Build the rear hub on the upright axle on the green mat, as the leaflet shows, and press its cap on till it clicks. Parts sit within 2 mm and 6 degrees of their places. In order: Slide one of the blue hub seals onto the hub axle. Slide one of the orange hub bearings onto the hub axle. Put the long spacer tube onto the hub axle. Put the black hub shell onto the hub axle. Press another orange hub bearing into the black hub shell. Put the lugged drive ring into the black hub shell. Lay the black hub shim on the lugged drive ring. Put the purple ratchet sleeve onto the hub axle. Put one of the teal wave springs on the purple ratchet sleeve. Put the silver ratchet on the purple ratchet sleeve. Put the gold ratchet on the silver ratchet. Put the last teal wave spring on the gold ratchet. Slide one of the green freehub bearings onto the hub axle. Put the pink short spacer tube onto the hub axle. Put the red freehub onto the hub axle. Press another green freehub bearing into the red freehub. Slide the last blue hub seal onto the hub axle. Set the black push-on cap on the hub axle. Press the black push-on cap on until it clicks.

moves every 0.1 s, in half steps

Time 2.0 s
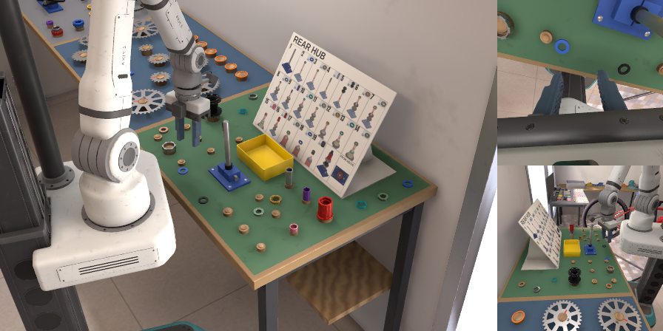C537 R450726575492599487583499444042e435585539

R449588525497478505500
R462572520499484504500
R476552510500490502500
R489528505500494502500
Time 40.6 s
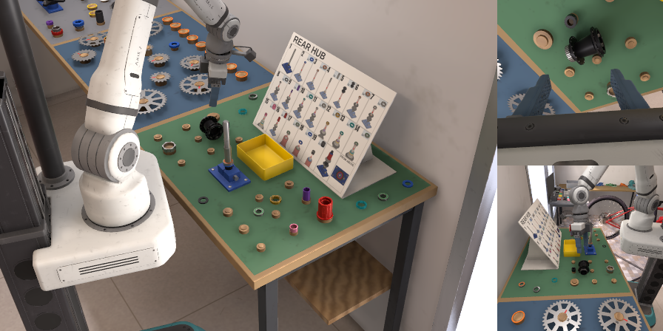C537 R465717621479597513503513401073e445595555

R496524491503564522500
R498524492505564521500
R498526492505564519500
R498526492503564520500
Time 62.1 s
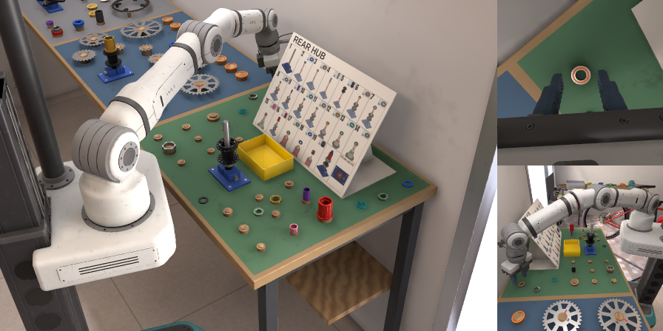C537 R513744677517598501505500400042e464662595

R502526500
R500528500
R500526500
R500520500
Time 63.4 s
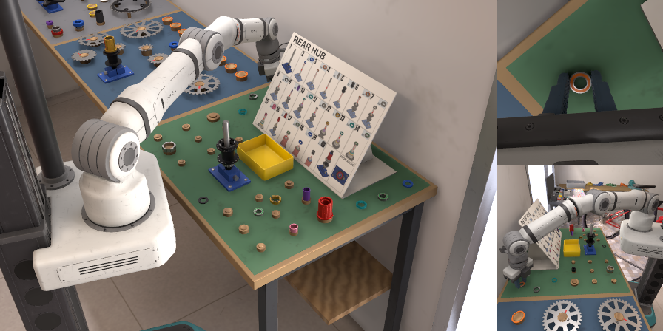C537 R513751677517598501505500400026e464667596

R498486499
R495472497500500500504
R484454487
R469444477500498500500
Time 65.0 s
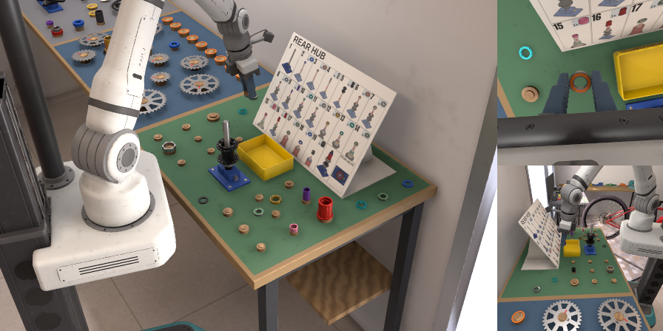C537 R492717623516598508544501410027e448597557

R473460402498476500500
R475462401498476500500
R474460403498476500500
R474460403498478500500
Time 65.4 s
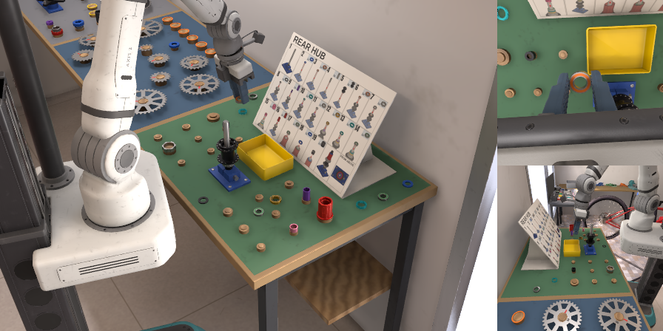C537 R486708600514598511560500420027e441587540

R473464402498478500500
R473468402500478500500
R472480404500480500500
R474492412498484500500
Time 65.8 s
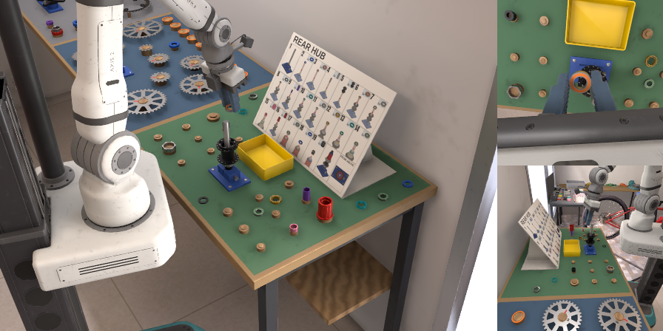C537 R480702580513598513572500430027e431581522

R480500435498490500500
R488504460498494500500
R495504481
hold
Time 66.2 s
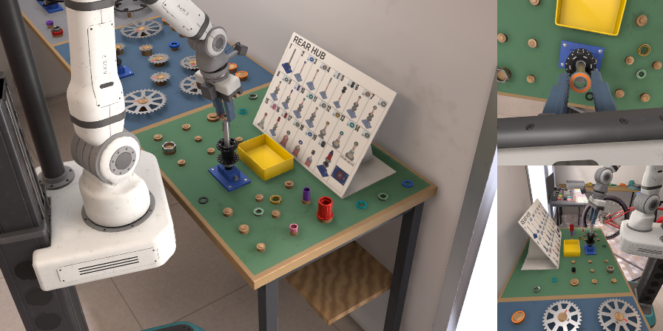C537 R478703572512598513574500433027e426579515

R500500500
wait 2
R500506502500502500500
R502514501
R502518501
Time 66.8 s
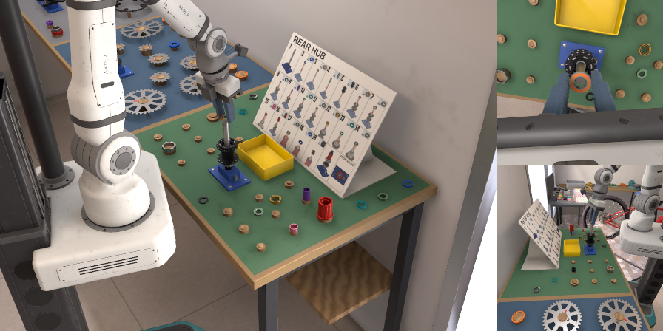C537 R478704573512598513574500432027e427580517

R500516500500500500510
R500510500500500500508
R500506500
hold
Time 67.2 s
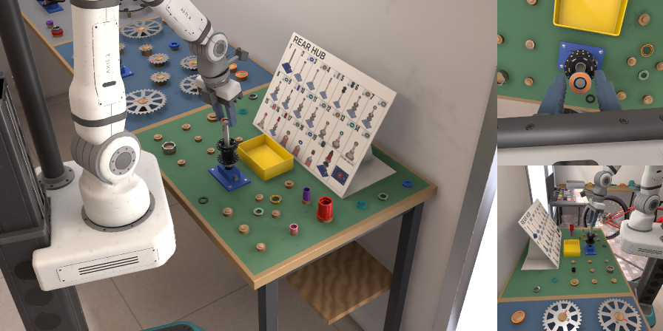C537 R478706573512598513574500432035e429580518

R500498500
R500486500
R500476500497500503500
R498480499490500511500
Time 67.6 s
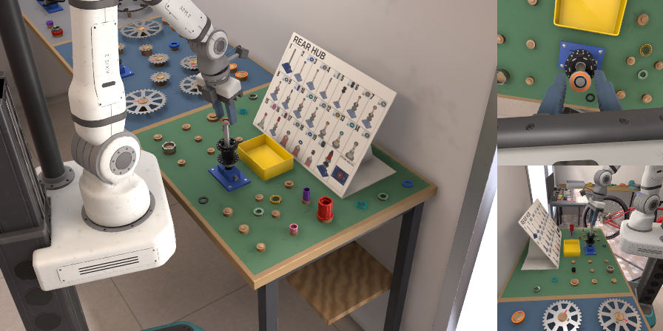C537 R478704573511599512574500432035e428580517

R495490495482500517500
R497498497482500517500
R500500498488500511500
R500500498495500505500
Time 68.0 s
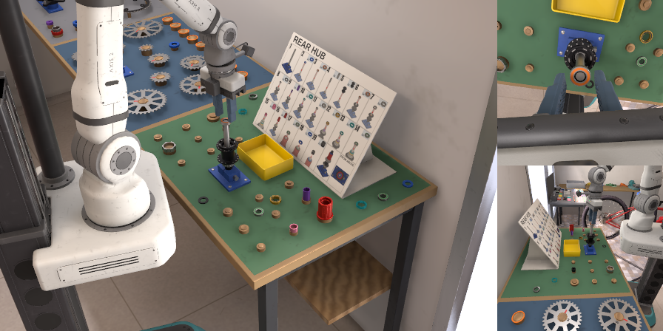C537 R478703572502600502574500432035e431580521

hold
hold
R500500500500500500480
hold
hold
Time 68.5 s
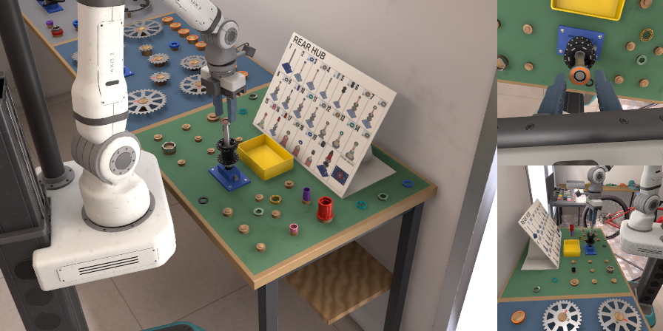C537 R478703572500600500574500432035e432581521

hold
hold
hold
hold
R498510500
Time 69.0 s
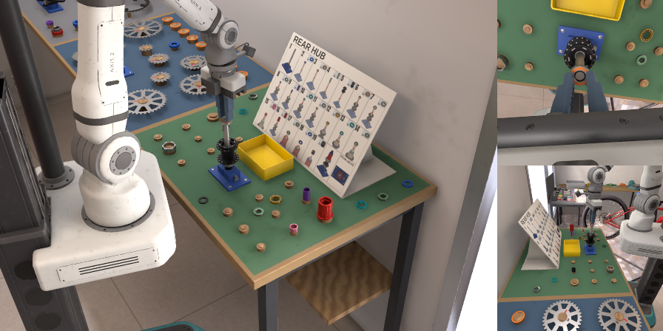C537 R478703572500600500574500432015e432581521

R498522500
R500534500
R502542500
R500554500
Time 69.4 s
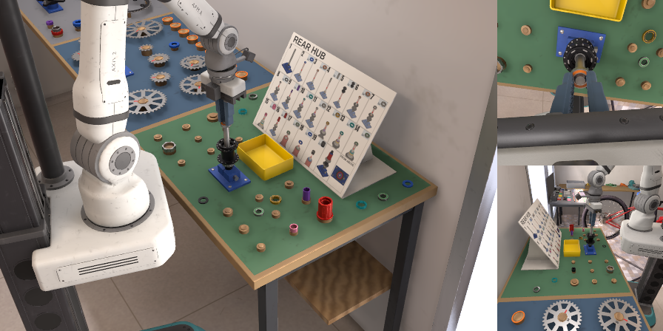C537 R478707572501600501574500432015e434581524

R500560500
R500560500
R498558499
R498554499
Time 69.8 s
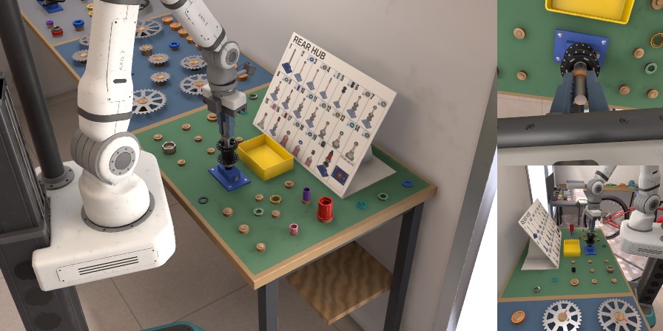C537 R478717572501600501574500432015e440584530

R500550498
R500542500
R500536500
R500530500
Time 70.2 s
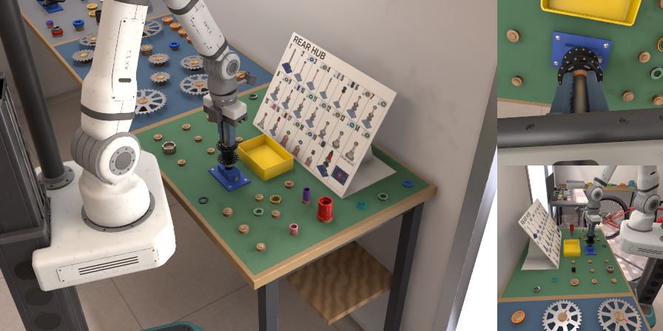C537 R478723572501600501574500432015e444586535

R498528499
hold
R498526499
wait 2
R498510499
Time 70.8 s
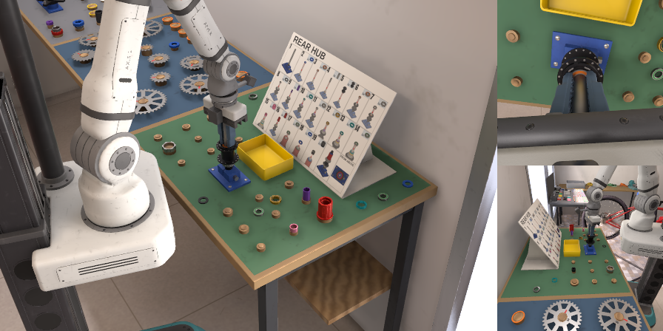C537 R478724572501600501574500432015e445586535

R498490499
R500452498
R500414500
R498394500
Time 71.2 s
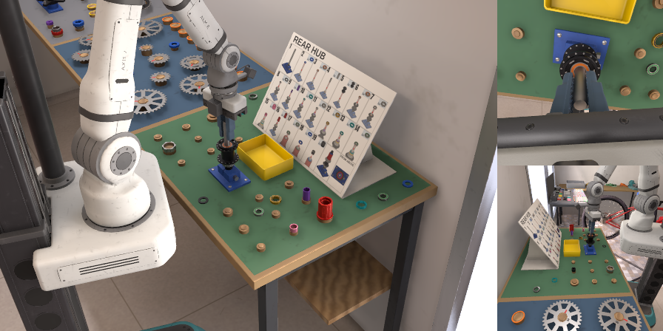C537 R478715572500600501574500432015e439583529

R495396503500502500538
R481430513498504500500
R463472526498506500500
R448520538500508500500
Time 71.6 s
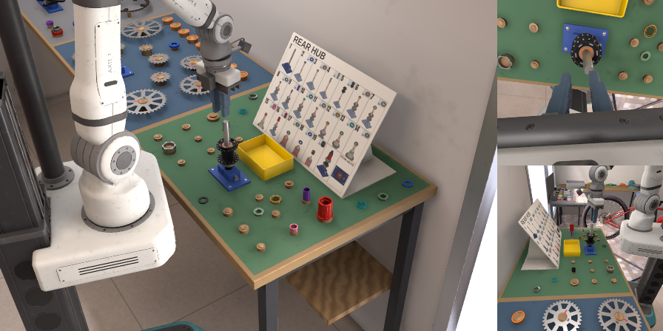C537 R474700575500600500572500430026e430580520

R435550545500510500500
R426566550500512500500
R423570554500512502500
R423572554502512501500
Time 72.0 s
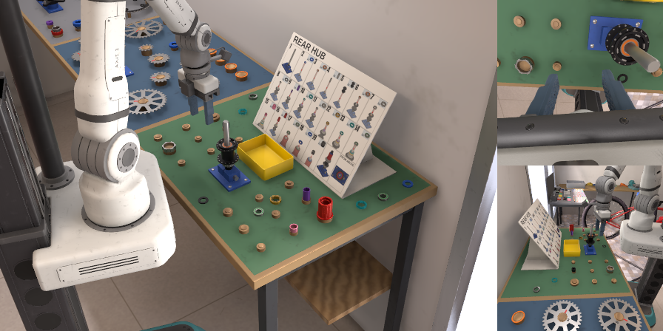C537 R459712585500600500566499425053e431582531

R424572552502512501500
R424574552500512500500
R424574552500512500500
R428574551502512501500
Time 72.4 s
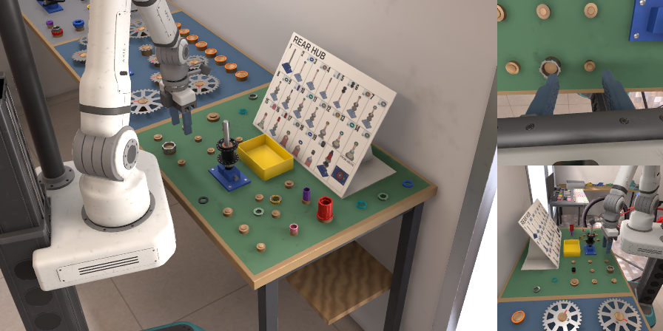C537 R445725594501600499560499420053e431589549

R437570545502512501500
R454556532
R474540519500504502500
R489520507
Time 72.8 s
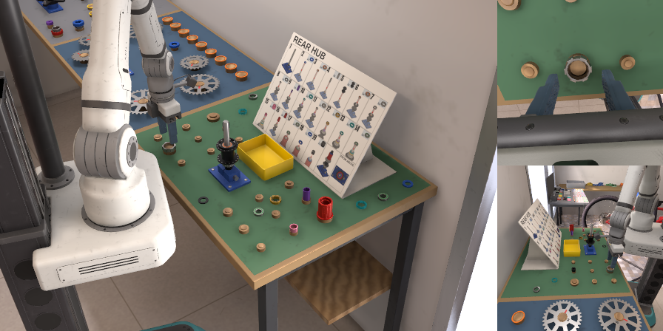C537 R433739602500600500555500416053e428596563

R498506500502502500500
R500500500
hold
R500502500
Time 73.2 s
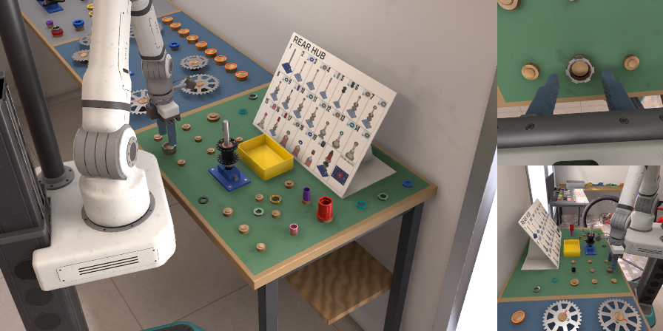C537 R433740602500600500554500416053e428596564

R500514500
R500526500
R500532502
R500528502
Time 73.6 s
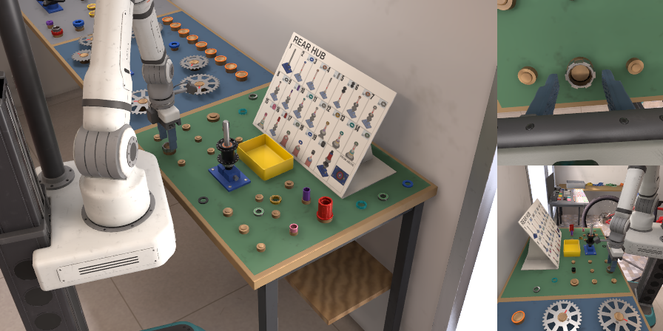C537 R433744603500600500554500416053e428599567

R500518498
hold
hold
R500500500500500500475
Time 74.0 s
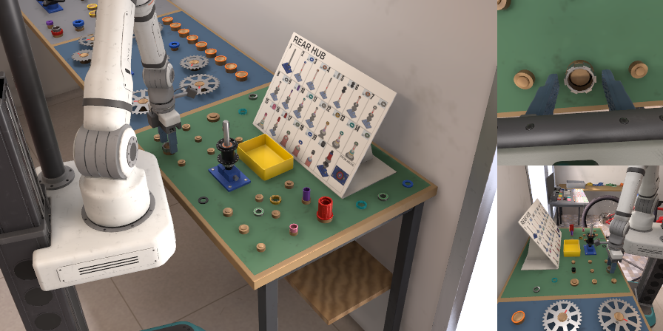C537 R433747602500600500554500416053e429601569

hold
hold
hold
hold
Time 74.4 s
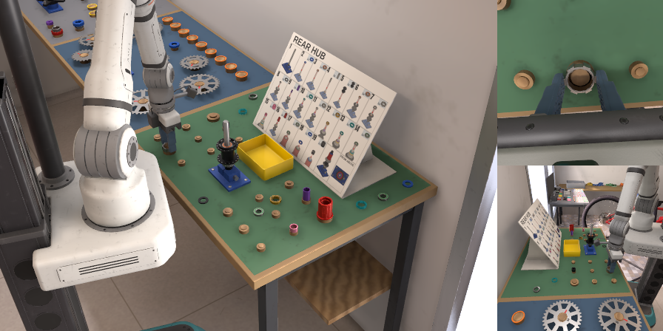C537 R433747602500600500554500416038e429601569

hold
R500498500
R500484500
R502466500
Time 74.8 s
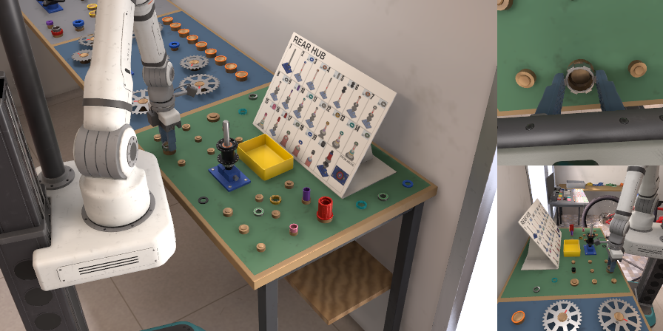C537 R433745602500600500554500416038e428600568

R509440494
R521418484500502500500
R538410472500506500500
R556416461498510500500
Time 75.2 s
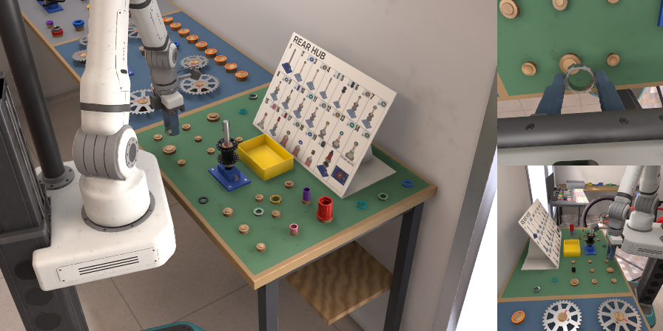C537 R439728598500600501552501414038e429591554

R568426452498514500500
R576434448500514500500
R577436446500514500500
R579438445498514499500
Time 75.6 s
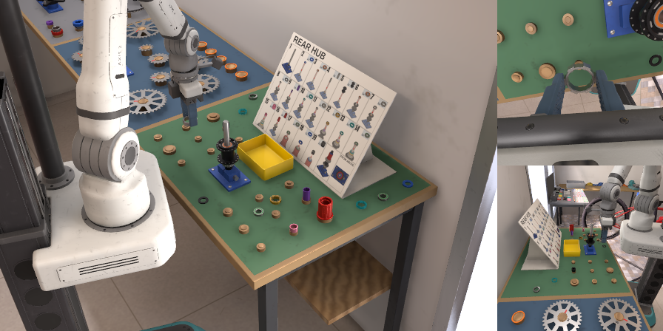C537 R454714588499600501543501410038e431584536

R579438445498514499500
R579438445500514498500
R577442446500514498500
R572450451498512499500
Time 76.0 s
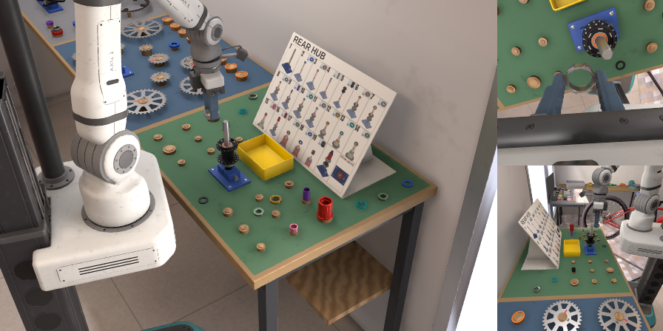C537 R468703578500600501535501406038e429580522

R559476463498510500500
R541506475500508500500
R522534488
R507550496
